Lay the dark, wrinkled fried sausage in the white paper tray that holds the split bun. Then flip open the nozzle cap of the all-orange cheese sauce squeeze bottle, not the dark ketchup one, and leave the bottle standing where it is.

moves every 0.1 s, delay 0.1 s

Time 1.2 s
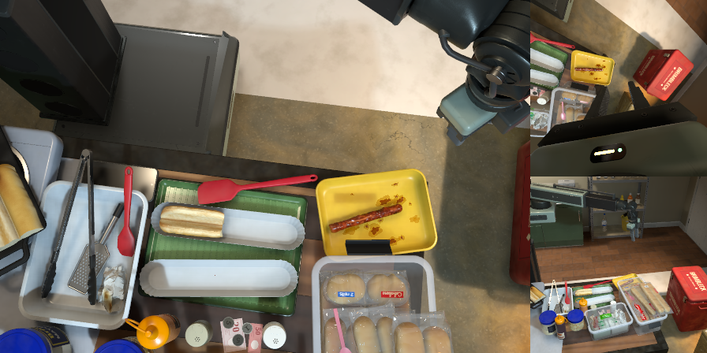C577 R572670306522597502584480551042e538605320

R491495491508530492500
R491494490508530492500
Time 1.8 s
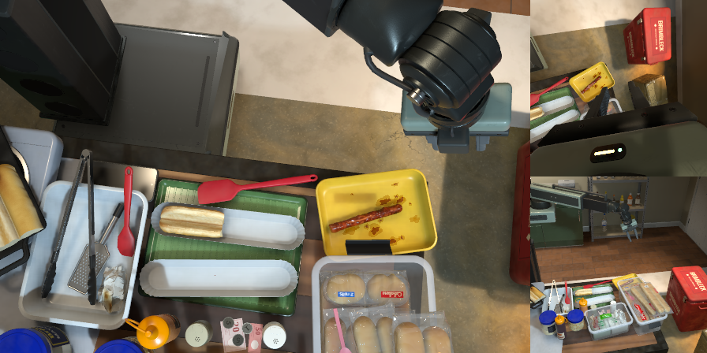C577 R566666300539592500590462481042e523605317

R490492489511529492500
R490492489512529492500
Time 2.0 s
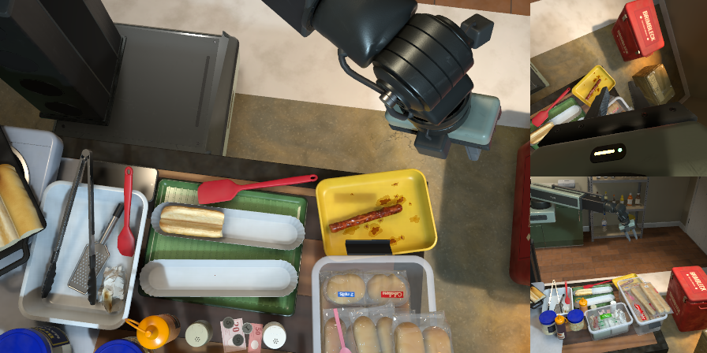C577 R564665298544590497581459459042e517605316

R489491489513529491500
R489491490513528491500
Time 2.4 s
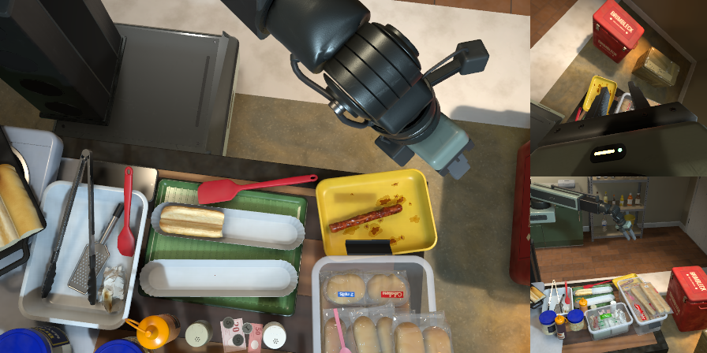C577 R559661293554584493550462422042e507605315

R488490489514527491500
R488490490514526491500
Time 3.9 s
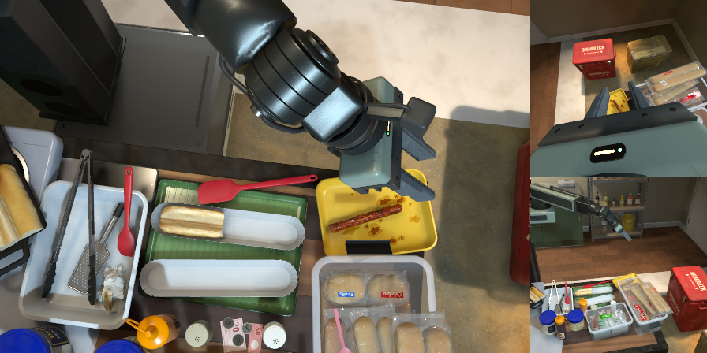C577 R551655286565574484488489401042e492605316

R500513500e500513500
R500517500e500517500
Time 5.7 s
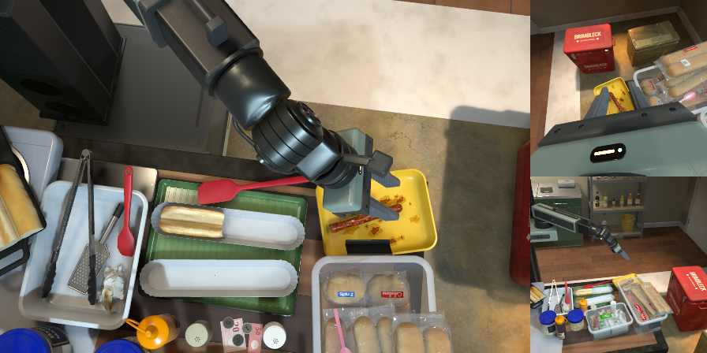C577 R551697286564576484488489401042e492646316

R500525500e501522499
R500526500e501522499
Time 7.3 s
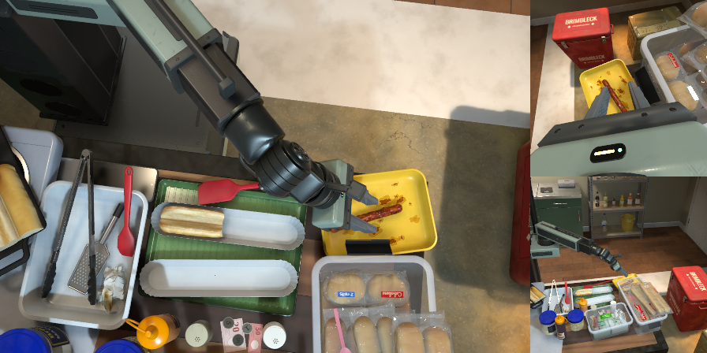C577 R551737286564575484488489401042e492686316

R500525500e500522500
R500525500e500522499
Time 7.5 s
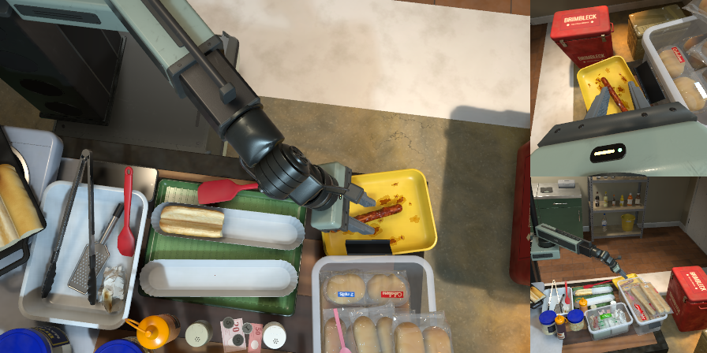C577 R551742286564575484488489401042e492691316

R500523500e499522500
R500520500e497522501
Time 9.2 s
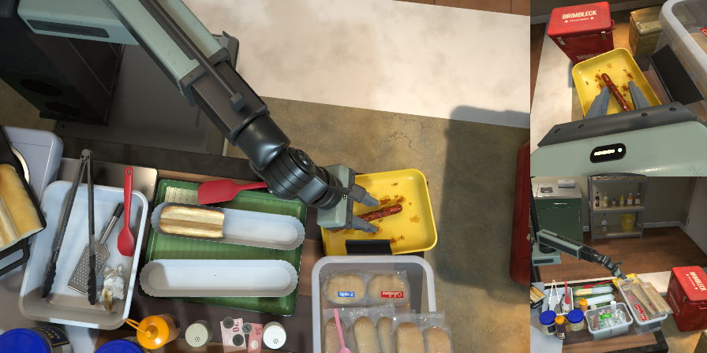C577 R556754289565574484488489401042e496704318

R500500500
hold
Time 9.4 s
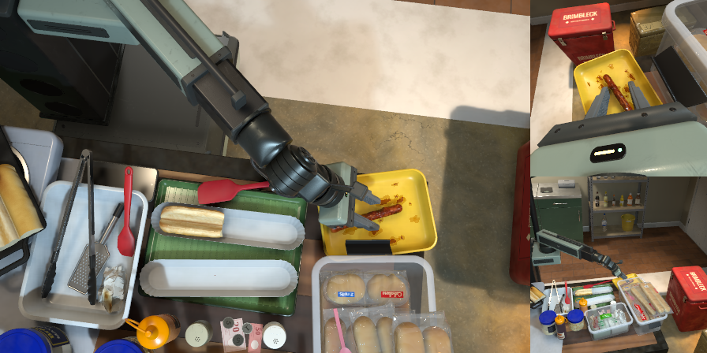C577 R556754289565574484488489401042e496704319

hold
R500506500e500506499
R500514500e500514499
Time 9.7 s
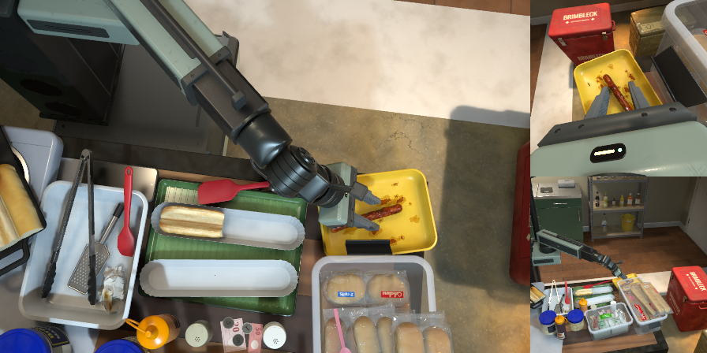C577 R556754289565574484488489401042e496704319

R500520500e500520499
R500520500e500519499
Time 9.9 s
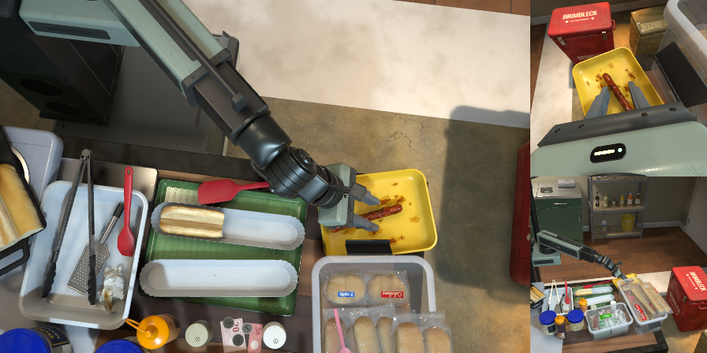C577 R556757289565574484488489401042e496707319

R500515500e500515499
hold
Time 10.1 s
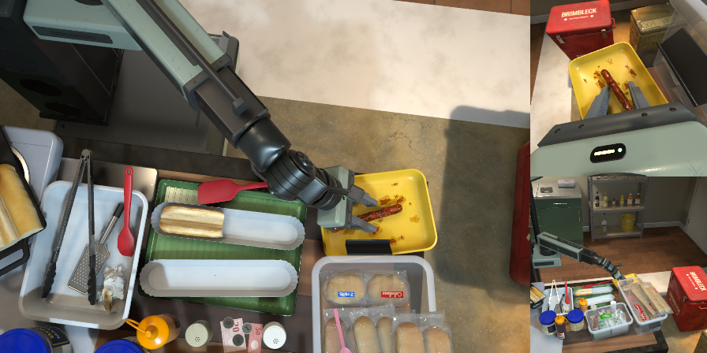C577 R556761289566574484488489401042e496712319

hold
R500499500500500500471
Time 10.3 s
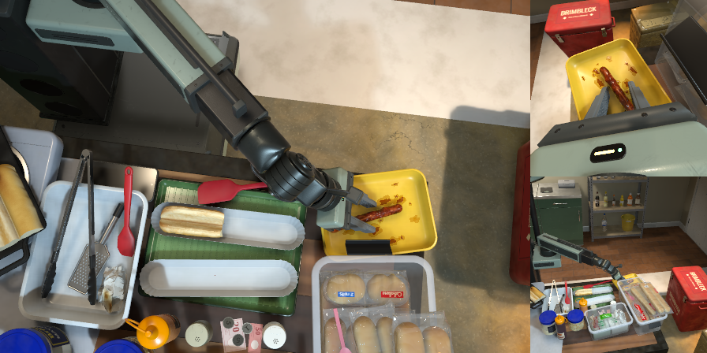C577 R556763289566574484488489401042e496714319

hold
hold
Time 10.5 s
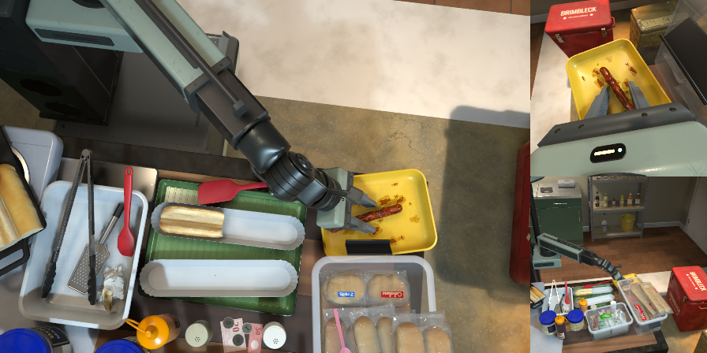C577 R556763289566574484488489401042e496714319

hold
R500500500500500500497
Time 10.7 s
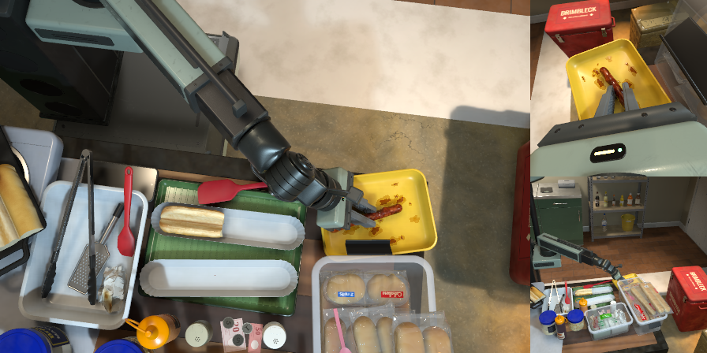C577 R556763289566574484488489401014e496714319

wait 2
R500499500
R500495500e500494499
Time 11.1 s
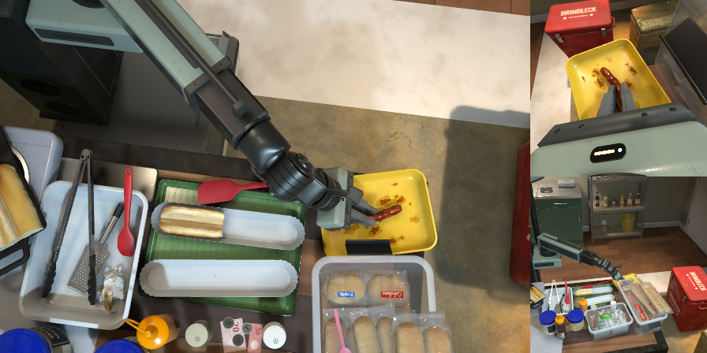C577 R556763289566574484488489401013e496714319

R500486500e501486499
R500478500e499480500
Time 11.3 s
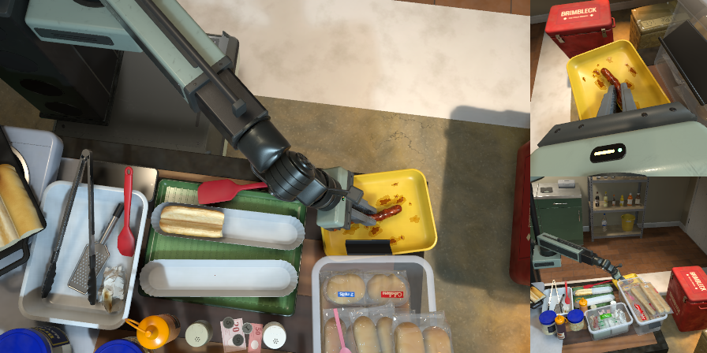C577 R556761289566574484488489401013e496713319

R500473500e498477500
R500472500e497478500
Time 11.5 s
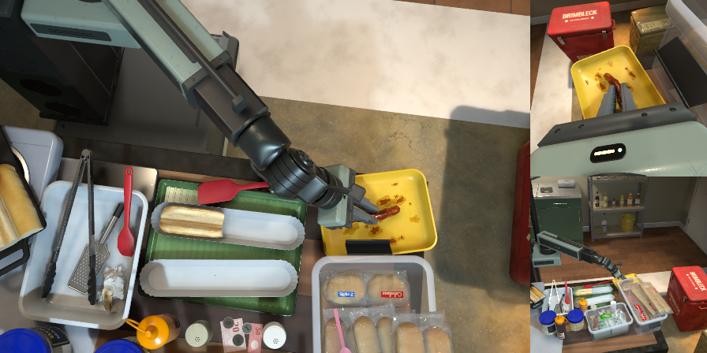C577 R556756289566574484488489401013e496708319

R500473500e498478500
R500477500e500478499
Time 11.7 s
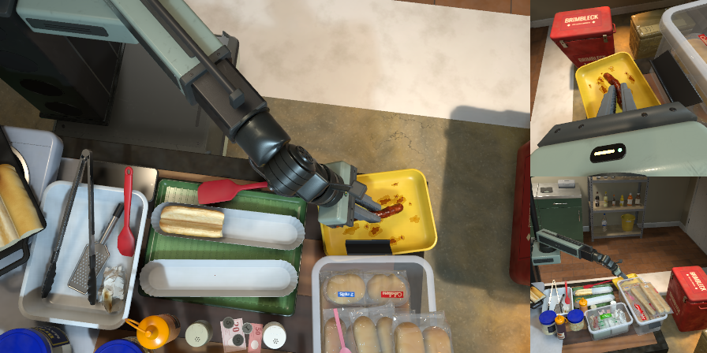C577 R556751289567573484488489401013e495703319

R500484500e503481498
hold
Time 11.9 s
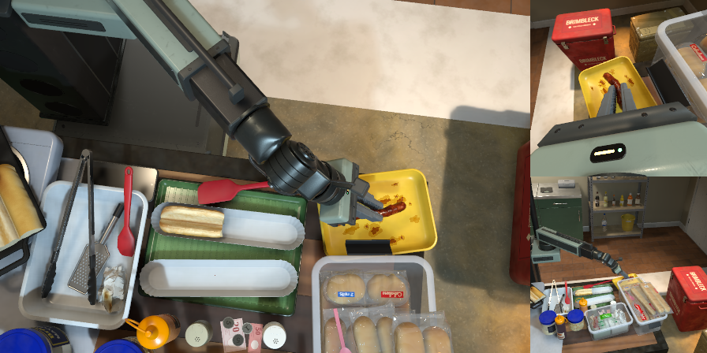C577 R556746289566573484488489401013e495698319

hold
hold
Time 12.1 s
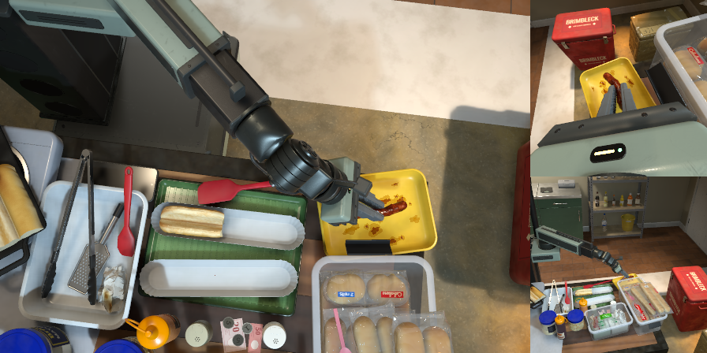C577 R556745289566574484488489401013e496696319

hold
R500500500
hold
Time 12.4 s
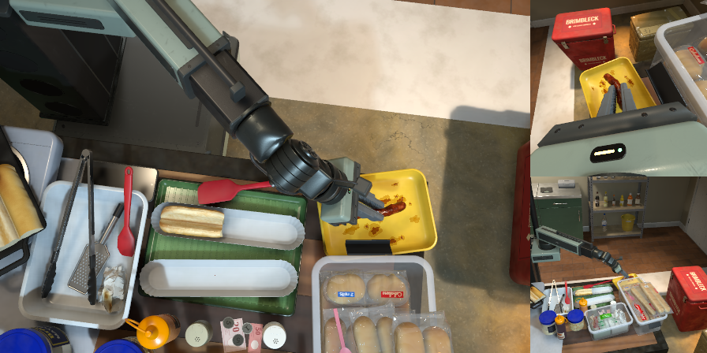C577 R556745289566574484488489401013e496696319

hold
R496500499501501500500
R489501498502502500500
R479501497503503500500
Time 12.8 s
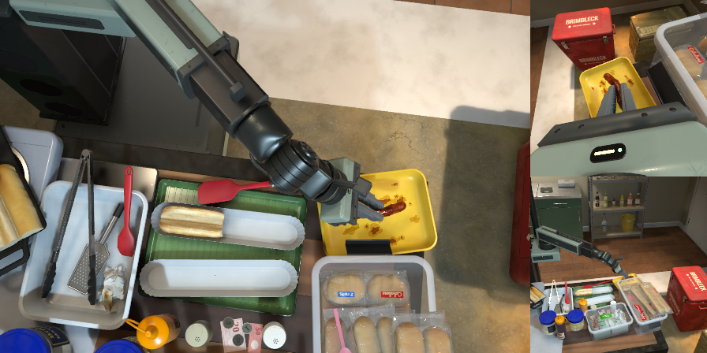C577 R555746289565574484487490401013e495696319

R471501497504504500500
R462502496506505500500
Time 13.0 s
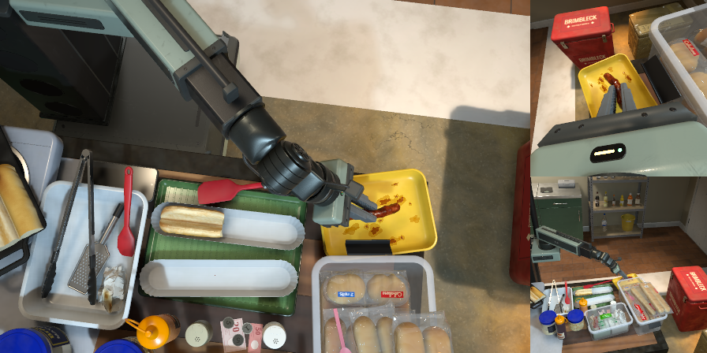C577 R551746289565574484485492401013e492696318

R455503494507506500500
R451503493507507500500
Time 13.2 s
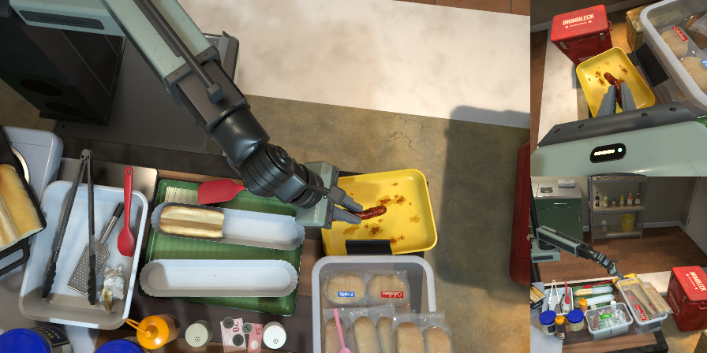C577 R543746288565575485482496402013e485696318

R450503493507508501500
R450504493508508501500
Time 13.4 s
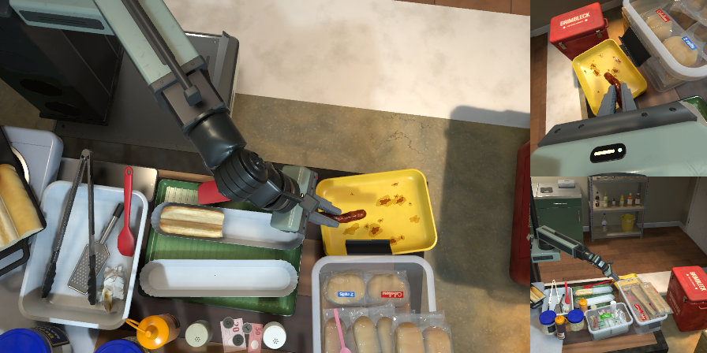C577 R532747286564575486476502403013e476696317

R451503493508507501500
R455503494507506501500
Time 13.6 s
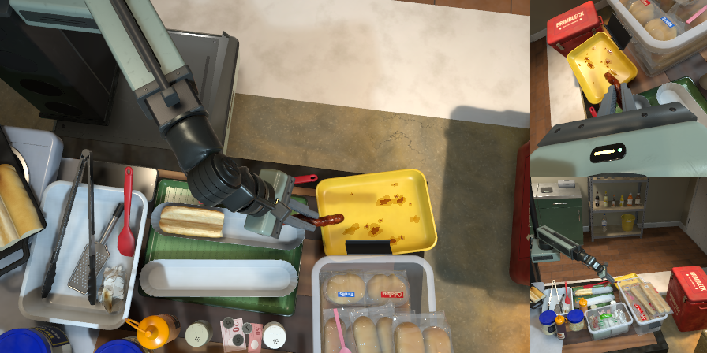C577 R521747285563576486471507405013e467696316

R461503495505506501500
R471502496504505501500
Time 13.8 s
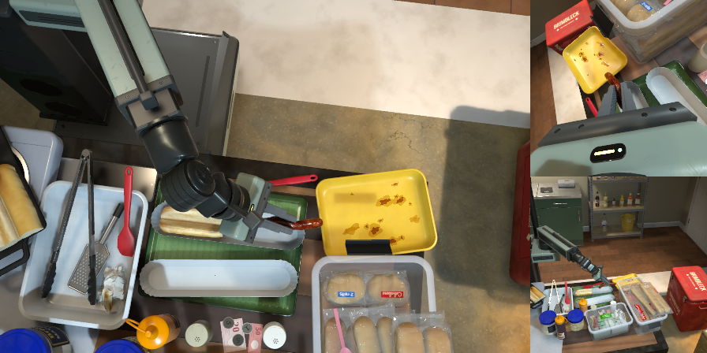C577 R511748283562577488466512407013e459696314

R480502497503503501500
R489501498
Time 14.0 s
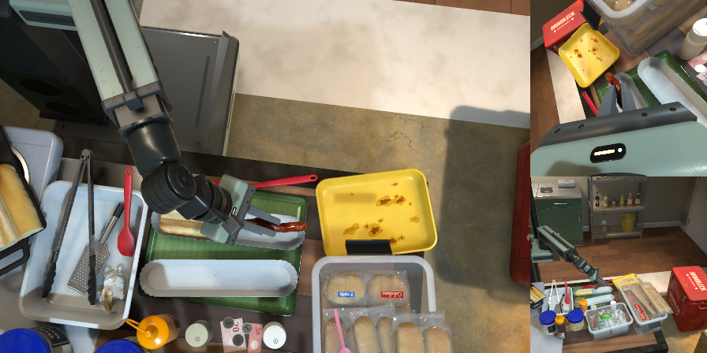C577 R505748283562578488462515409013e454696314

hold
hold
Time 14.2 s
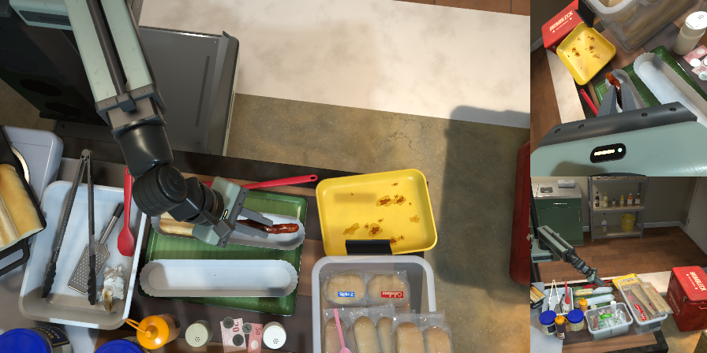C577 R502748282561578488461516409013e452696313

hold
R500500500501500500500
hold
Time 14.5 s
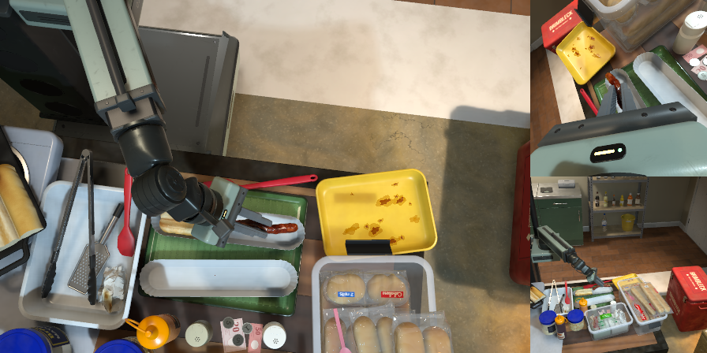C577 R502748282561578488461516409013e452696313

hold
R500502500
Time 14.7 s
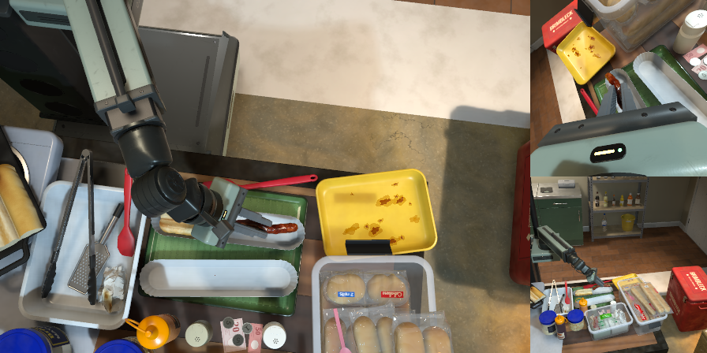C577 R502748282561578489461517409013e452696313

R500508500e500509501
R500517500e501516501
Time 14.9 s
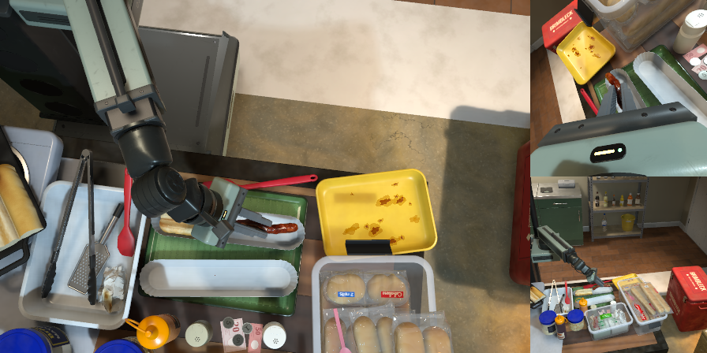C577 R502749282561578489461517409013e452696313

R500524500e502521501
R500527500e502523501
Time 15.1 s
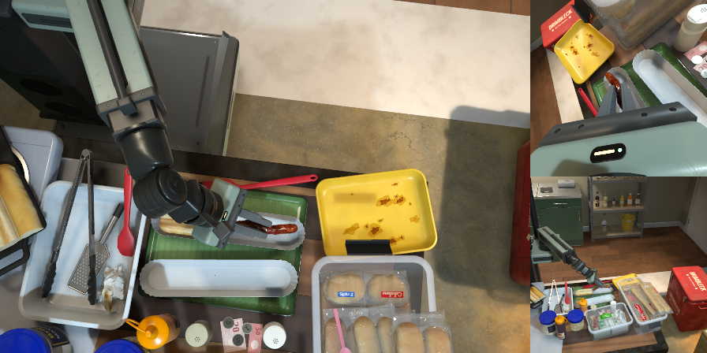C577 R502752282561578489461517409013e452700313

R500525500e502522501
R500522500e499522502
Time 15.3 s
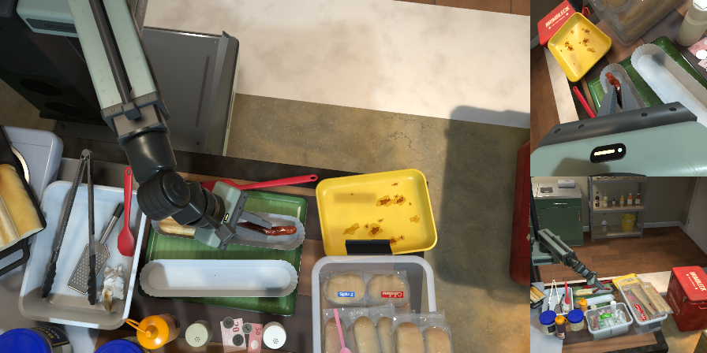C577 R502758282560579489461517409013e452705313

R500514500e498516502
hold
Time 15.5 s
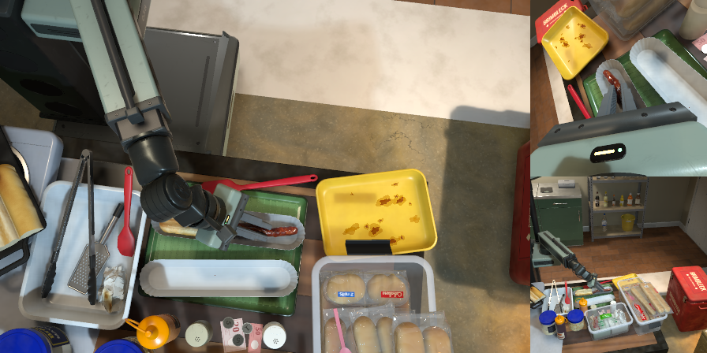C577 R502762282561579489461517409013e452710313

hold
hold
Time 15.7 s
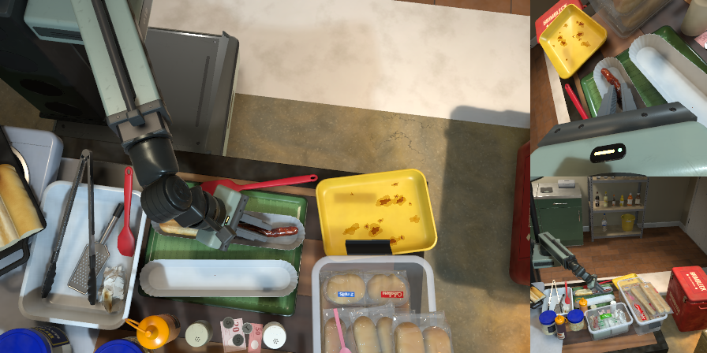C577 R502764282561578488461517409013e452712313

hold
R500500500500500500513
hold
